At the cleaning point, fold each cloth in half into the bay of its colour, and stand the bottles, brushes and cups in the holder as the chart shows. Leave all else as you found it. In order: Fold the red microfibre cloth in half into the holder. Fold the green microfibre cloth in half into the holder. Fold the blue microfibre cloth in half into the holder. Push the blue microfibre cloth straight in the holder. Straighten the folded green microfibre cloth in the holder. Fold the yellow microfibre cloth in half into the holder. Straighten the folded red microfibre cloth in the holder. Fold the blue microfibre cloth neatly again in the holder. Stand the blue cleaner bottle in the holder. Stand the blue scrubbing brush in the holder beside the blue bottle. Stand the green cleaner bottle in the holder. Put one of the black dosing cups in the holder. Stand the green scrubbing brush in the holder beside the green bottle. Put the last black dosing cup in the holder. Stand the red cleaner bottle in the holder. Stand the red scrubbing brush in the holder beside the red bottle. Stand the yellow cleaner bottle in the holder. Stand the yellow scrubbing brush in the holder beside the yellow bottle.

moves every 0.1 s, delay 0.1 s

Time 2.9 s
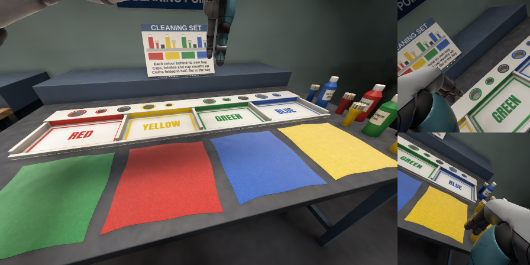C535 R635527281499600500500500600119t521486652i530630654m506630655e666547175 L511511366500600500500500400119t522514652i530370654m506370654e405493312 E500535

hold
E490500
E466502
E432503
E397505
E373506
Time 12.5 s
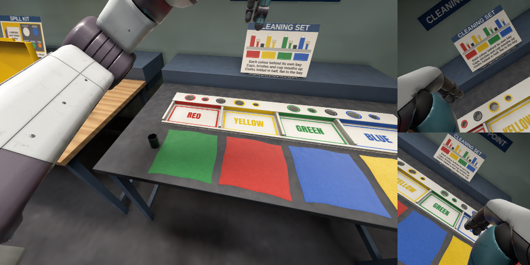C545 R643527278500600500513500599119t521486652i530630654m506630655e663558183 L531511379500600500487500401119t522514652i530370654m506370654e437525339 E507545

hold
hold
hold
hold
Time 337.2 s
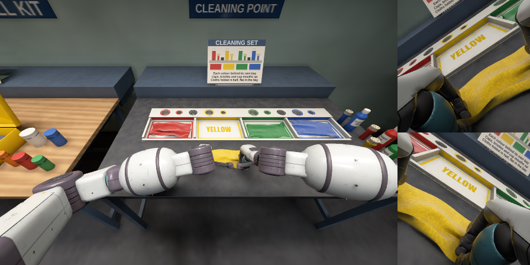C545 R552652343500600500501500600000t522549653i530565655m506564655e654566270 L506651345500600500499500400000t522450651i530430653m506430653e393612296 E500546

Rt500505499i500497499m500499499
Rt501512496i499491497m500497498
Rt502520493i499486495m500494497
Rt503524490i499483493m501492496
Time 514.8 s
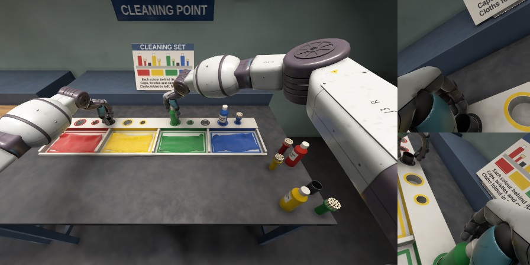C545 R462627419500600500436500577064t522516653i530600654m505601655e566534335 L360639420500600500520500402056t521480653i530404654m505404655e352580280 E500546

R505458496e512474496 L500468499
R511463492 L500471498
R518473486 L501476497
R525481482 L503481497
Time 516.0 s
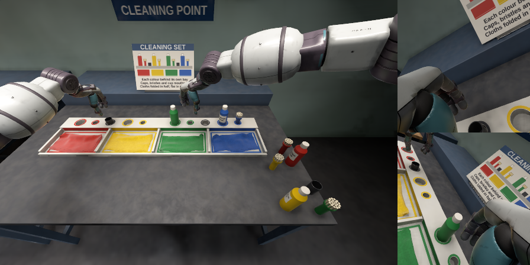C545 R491605398499600500437499578064t522516653i530600654m505601655e603515322 L362618415500600500519500402056t521480653i530404654m505404655e347573277 E500546

R540501474499502499500e537496477 L503496494500501499500
R540501473499502500500e539497474 L503496494
R540501473500502500500e538500473 L503497495499501500500
R540501474e536500472 L504497495
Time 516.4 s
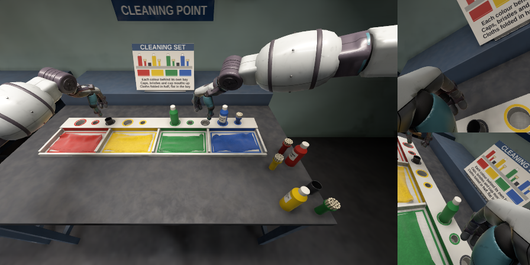C545 R507605387499600500439499579064t522516653i530600654m505601655e619514312 L364617413500600500518500402056t521480653i530404654m505404655e345573275 E500546

R540501474499502499500e535502471 L504497494500501500500
R540500474e534500469 L503496494500501500500
R539502473499502500500e534502467 L502498494
R539501474499502500500 L503497494500501500500
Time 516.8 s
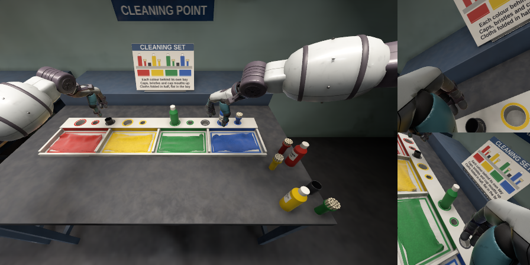C545 R522605376500600500441499581064t522516653i530600654m505601655e633514300 L365616411500600500517500401056t521480653i530404654m505404655e344572273 E500546

R540500474 L503496495500501500500
R540501474499502499500 L503497494
R540501474 L504497495500501500500
R540501474499502500500m500499500e529508458 L504496494500501500500
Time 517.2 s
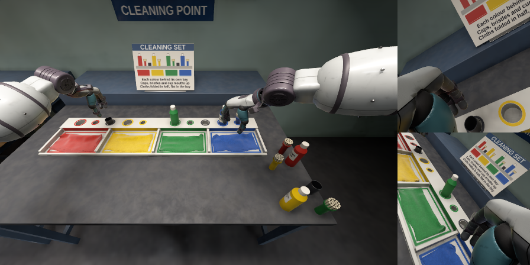C545 R538606366499600500443499582064t522516653i530600654m505601655e647517285 L366614409500600500516500401056t521480653i530404654m505404655e343571272 E500546

R540501473499502500500e528508455 L503497494500501499500
R539500474e527512454 L503496494500501499500
R540502473499502499500e526524450 L503498494
R540501474t500501500 L503497495499501500500
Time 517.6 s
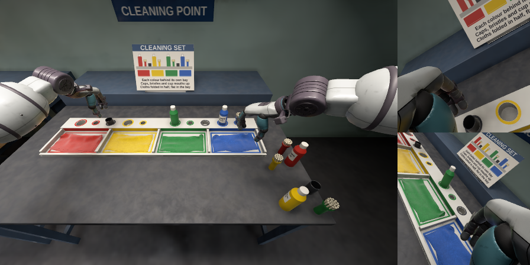C545 R554607355499600500445499584064t522516653i530600654m505600655e658522267 L368614407500600500514500401056t521480653i530404654m505404655e342571270 E500546

R541501474500502500500 L503496495
R540499474500502500500 L504495495500501500500e497493497
R540501473 L503497494500501500500
R539500473499502499500m500499500 L502496494500501500500
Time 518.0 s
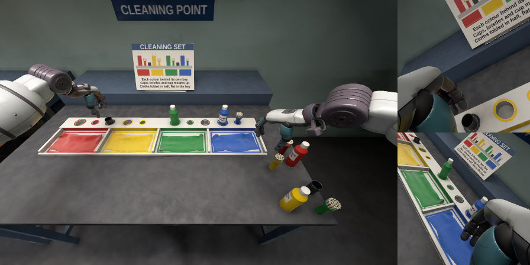C545 R570606344499600500448499585063t522516653i530600654m505600655e667531244 L369611404500600500513500401056t521480653i530404654m505404655e341569268 E500546

R540501474i500499500 L503498494500501500500
R539501474499502500500 L504498494500501500500
R540501474499502500500 L504497495500501500500
R540501473e498525446 L503497494500501500500
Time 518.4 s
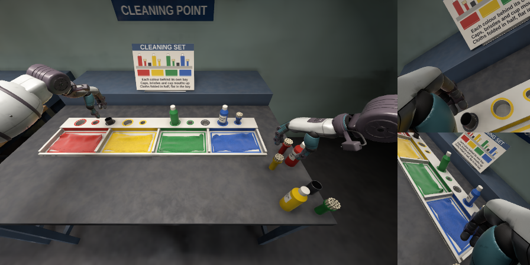C545 R586606333499600500450500586063t522516653i530599654m505599655e670540221 L370610402500600500512500401056t521480653i530404654m505404655e339568266 E500546

R538502472499502499500e496525447 L503496494500501500500
R535504471500502500500e492526448 L503497494499501500500
R531508468499502500500e490523449 L503496494499501500500
R527511466499502500500 L503496494500501500500
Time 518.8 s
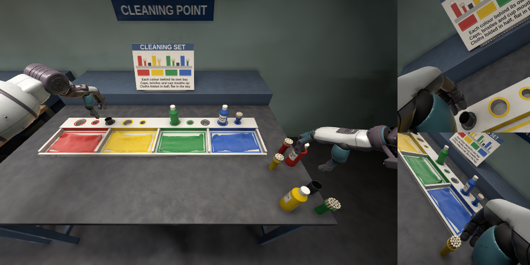C545 R601607322499600500452499588062t522516653i530599654m505599655e668550199 L371609399500600500510500401056t521480653i530404654m505404655e338567265 E500546

R524515463499502499500t500501500 L503497493500501500500
R521517462500502499500e482517448 L504497493
R520518461499502500500e479518449 L503496493500501500500
R518518462499502500500e478514451 L503496493
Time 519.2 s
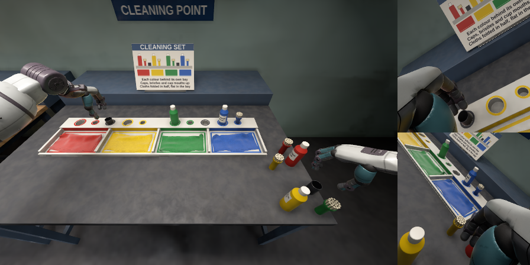C545 R611612307500600500454500589062t522517653i530599654m505599655e662558178 L373607397500600500509500400056t521480653i530404654m505404655e337566263 E500546

R515514468499502500500i500499500m500499500e481507460 L503497494
R511512476e485506471 L503500495
R506505488e492503485
R503502496
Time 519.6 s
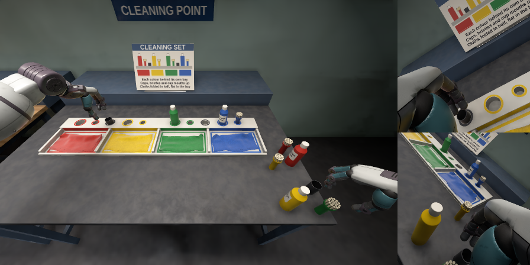C545 R617618295499600500456500590061t522517653i530599655m505599655e654563161 L374606394500600500508500400056t521480653i530404654m505404655e336565261 E500546

hold
hold
hold
R500501500 L500500500500501500500
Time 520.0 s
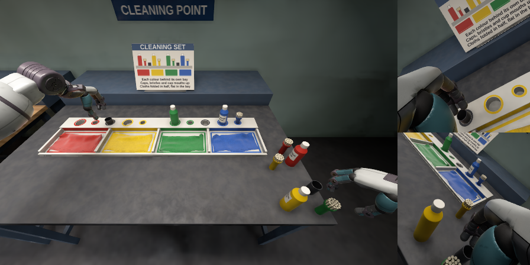C545 R618619293499600500456500590061t522517653i530598655m505598655e653563160 L374606394500600500508500400056t521480653i530404654m505404655e336565261 E500546

R500504500
R500506501
R500506501 L500500500
R500506500
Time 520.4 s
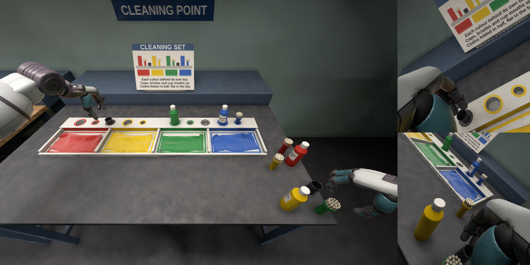C545 R618620293499600499457500590061t522517653i530598655m505598655e653562160 L374606394500600500507500400056t521480653i530404654m505404655e336565261 E500546

R500506500
R500506500
R500506500e499504499
R500507500
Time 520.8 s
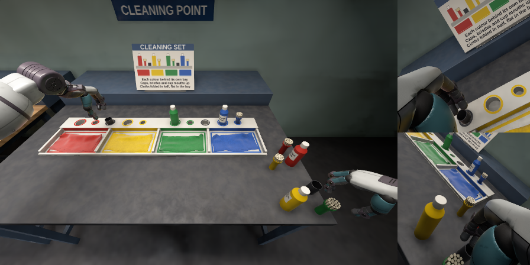C545 R618622293499600499457500590061t522517653i530598655m505598655e654562160 L374606394500600500507500400056t521480653i530404654m505404655e336565261 E500546

R500507500
R500506500
R501506500
R501506501
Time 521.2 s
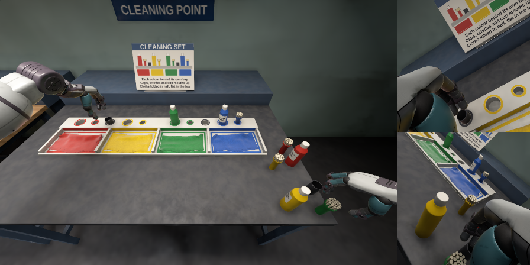C545 R618625293499600499457500590061t522517653i530598655m505598655e653563160 L374606394500600500507500400056t521480653i530404654m505404655e336565261 E500546

R500506501
R500506500
R500506500
R500506500501501499500
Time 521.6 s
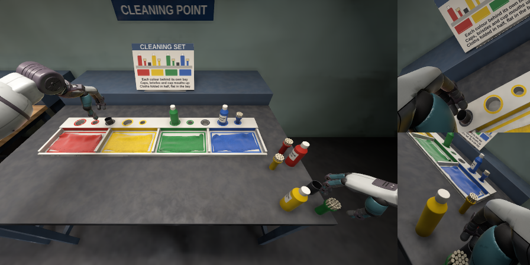C545 R618627293500600499456500590061t522517653i530598655m505598655e654562160 L374606394500600500507500400056t521480653i530404654m505404655e336565261 E500546

R500506500e498503498
R500506500e498505499
R501506500
R501507500
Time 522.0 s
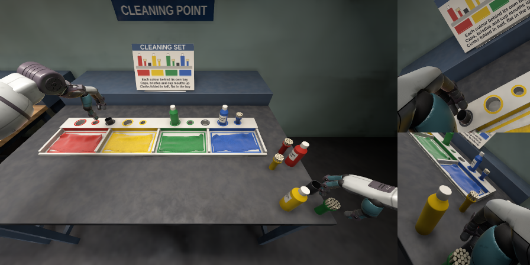C545 R618630293500600500457500590061t522517653i530598655m505598655e653564160 L374606394500600500507500400056t521480653i530404654m505404655e336565261 E500546

R500506500
R500506500
R500506500
R500505500
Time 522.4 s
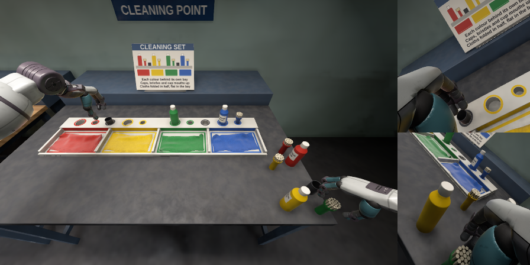C545 R618632293500600500457500590061t522517653i530598655m505598655e653563161 L374606394500600500507500400056t521480653i530404654m505404655e336565261 E500546

hold
hold
hold
Rt500503500i500497500m500496500
Rt500507500i500493500m500492500
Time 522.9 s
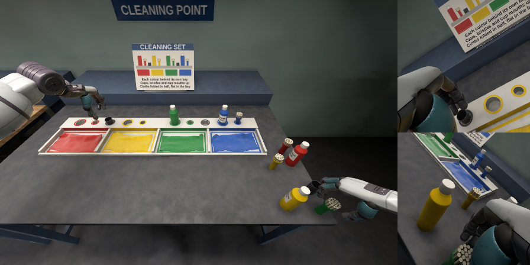C545 R618634293500600500457500590061t522517653i530598655m505598655e654563161 L374606394500600500507500400056t521480653i530404654m505404655e336565261 E500546

Rt500510500i500490500m500490500
Rt499511500i500489500m500489500
Rt499510500i500489500m500489500
Rt500510500i500494500m500494500
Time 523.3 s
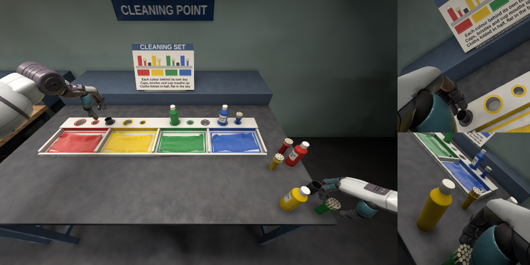C545 R618634293500600500457500590042t522526653i530589655m506588655e654563161 L374606394500600500507500400056t521480653i530404654m505404655e336565261 E500546

Rt500503500i500495500m500495500
Ri500499499m500499499
Rt500504499i500495499m500497499
Rt501510497i500494498m500497498
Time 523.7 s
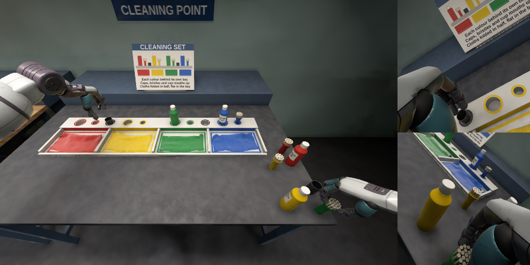C545 R618634293500600500457500590031t521531654i530583655m505582655e654563161 L374606394500600500507500400056t521480653i530404654m505404655e336565261 E500546

Rt501512497i500493499m500496499
Rt501512497i500492498m501495498
Rm501495499
Ri499491498
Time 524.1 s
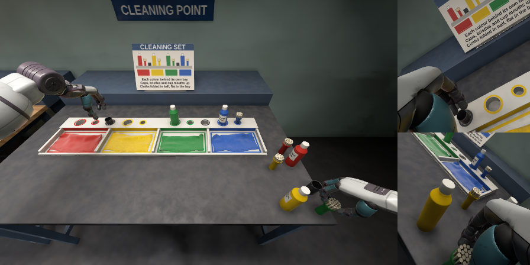C545 R618634293500600500457500590029t521532653i530582655m505581654e654563161 L374606394500600500507500400056t521480653i530404654m505404655e336565261 E500546

Ri499492498
hold
hold
R500490500500499500500
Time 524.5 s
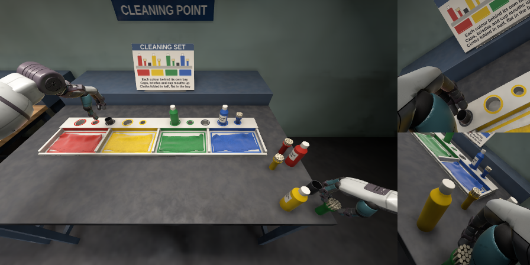C545 R618634293500600500457500590029t521532653i530582654m506581655e654563161 L374606394500600500507500400056t521480653i530404654m505404655e336565261 E500546

R500480501e500499500
R499467503e500501501
R498459505e502499506
R496455510e506497512
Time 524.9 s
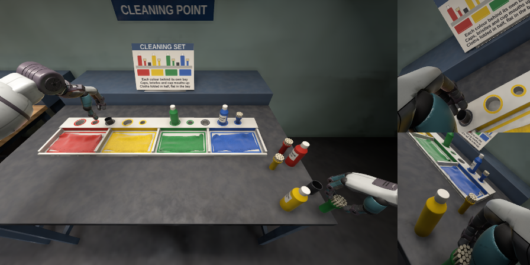C545 R618624294500600500456500590029t521532653i530582654m506581655e654563160 L374606394500600500507500400056t521480653i530404654m505404655e336565261 E500546

R494459514e510495520
R489465521e515491529
R485473527e518489539
R479480533e520487545
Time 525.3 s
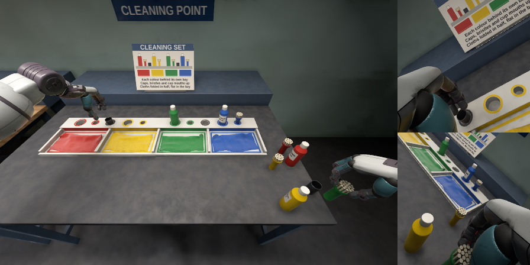C545 R615609301500600500456500590029t521532653i530582654m506581655e657561167 L374606394500600500507500400056t521480653i530404654m505404655e336565261 E500546

R476486536e520483549
R472492537e518482554
R470494536
R466495532
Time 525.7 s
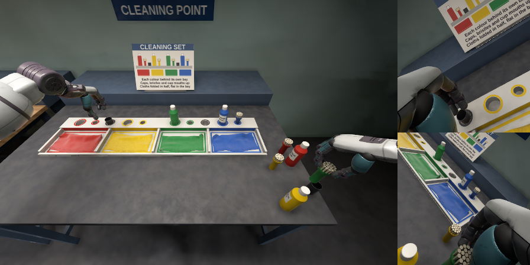C545 R605604315500600499456501590029t521532653i530582654m506581655e665555187 L374606394500600500507500400056t521480653i530404654m505404655e336565261 E500546

R463498526
R458499521
R456500518
R455501516
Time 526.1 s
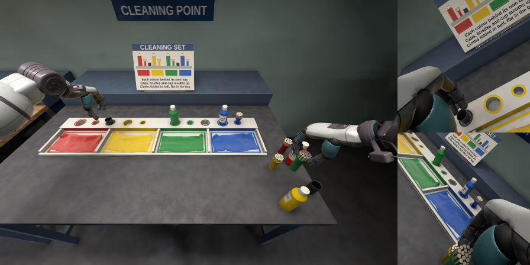C545 R592603324501600499456501590029t521532653i530582654m506581655e670546208 L374606394500600500507500400056t521480653i530404654m505404655e336565261 E500546

R456502517
R457503519
R458503523
R461502527501500501500t502512497e488478560
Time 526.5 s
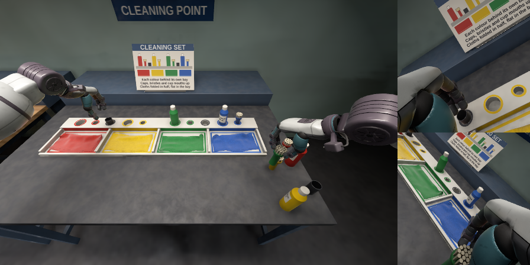C545 R572604333501600499456501590029t521532653i530582654m506581655e670537230 L374606394500600500507500400056t521480653i530404654m505404655e336565261 E500546

R463503530e485478558
R465502532e481478558
R464503532e478483556
R465503533
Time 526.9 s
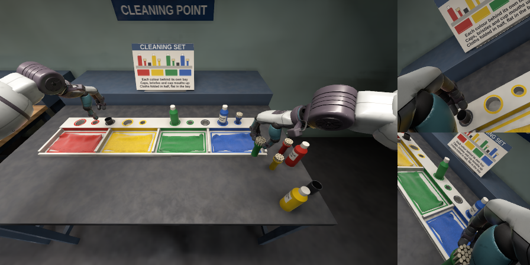C545 R558605345500600499456501590028t521532653i530582654m506580655e664527254 L374606394500600500508500400056t521480653i530404654m505404655e336564261 E500546

R465504533
R465503533501501501500
R464503532
R464503532e468493545
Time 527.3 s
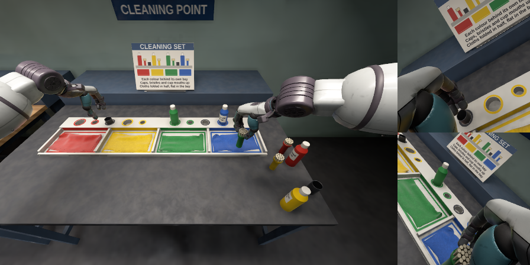C545 R544606358500600499457501590029t521532653i530582654m506580655e654522275 L374605394500600500508500400056t521480653i530404654m505404655e336564261 E500546

R465504533
R465503533
R465505532500501500500
R465503533e465498536
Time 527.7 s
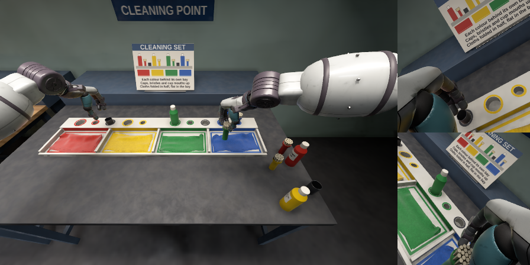C545 R529609371500600499457501590029t521532653i530582654m506580655e641521293 L374606394500600500507500400056t521480653i530404654m505404655e336565261 E500546

R465503533e464498534
R465503533e465501531
R466504532e465504529
R466502533e462502528
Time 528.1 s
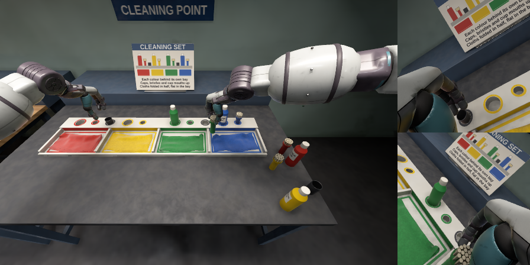C545 R515610385500600499458501591028t521532653i530582654m506580655e626520308 L374606394500600500507500400056t521480653i530404654m505404655e336565261 E500546

R466504532e462503526
R465504533e461505525
R465504533501501501500e461506523
R467507533e462508521
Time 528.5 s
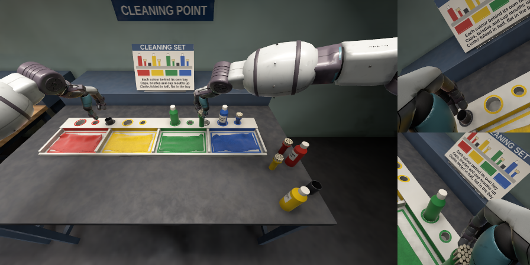C545 R501611398500600499458501591028t521532653i530582654m506580655e611521319 L374606394500600500508500400056t521480653i530404654m505404655e336565261 E500546

R469509533e462510519
R473515533501501500500e462514518
R476517533501502500500e463516516
R482518528e471517512
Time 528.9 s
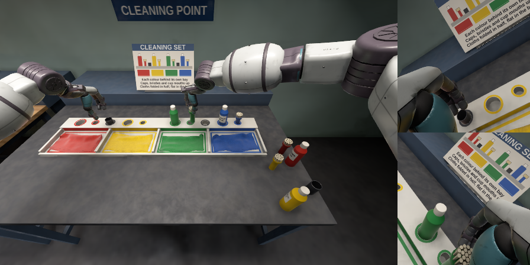C545 R489616411500600499459501591028t521532653i530582654m506580655e595525327 L374606394500600500508500400056t521480653i530404654m505404655e336565261 E500546

R488515521501501500500e479513508
R495509511
hold
hold
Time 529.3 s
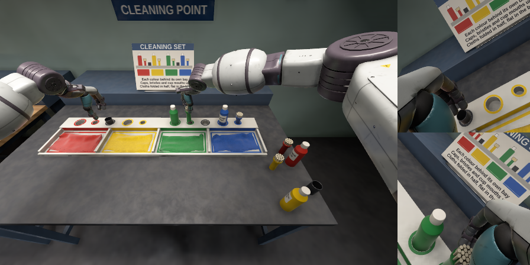C545 R484621418500600499460501592028t521532653i530582654m506580655e585530331 L374606394500600500507500400056t521480653i530404654m505404655e336565261 E500546

hold
hold
hold
hold
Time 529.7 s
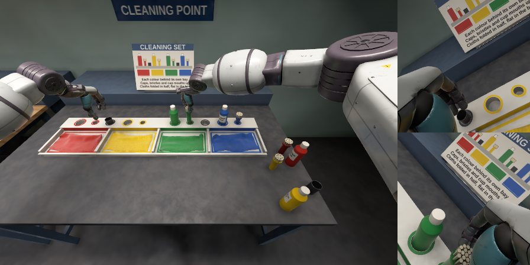C545 R484621418500600500460500592028t521532653i530582654m506580655e585530331 L374606394500600500507500400056t521480653i530404654m505404655e336565261 E500546

R500501500
hold
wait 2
Rt502511498m500495498
R502501501
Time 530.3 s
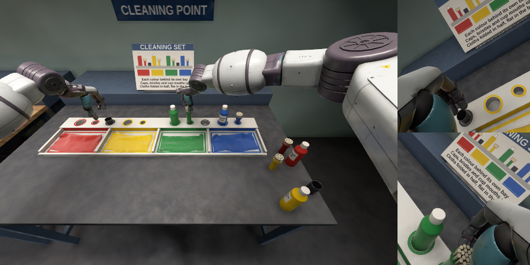C545 R484621418500600500460500592028t521532653i530582654m506580655e585531331 L374606394500600500507500400056t521480653i530404654m505404655e336565261 E500546

R503503501
R504504502
R503505501
R501506501
